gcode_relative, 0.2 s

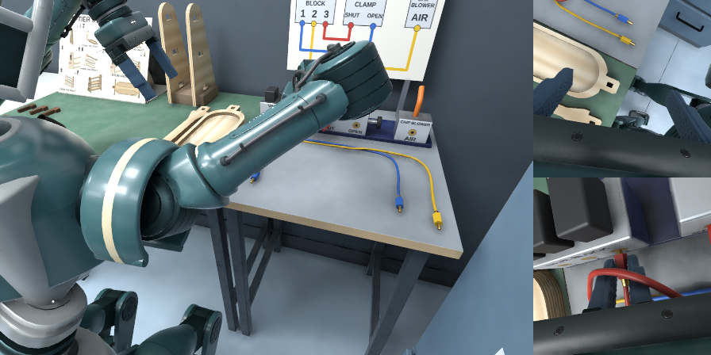R 582 -353 901, 55 22 -81, -9 -94 -32, 14. L 305 -109 1090, 5 -44 -90, -99 -12 0, 110. Base. Camera -222 -443 1288, 78 18 -60, 21 -98 -1

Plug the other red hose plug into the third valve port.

T1 G91 G1 X5.8 Y0.1 Z0.2 A0.0 B0.0 C0.0 S0.4
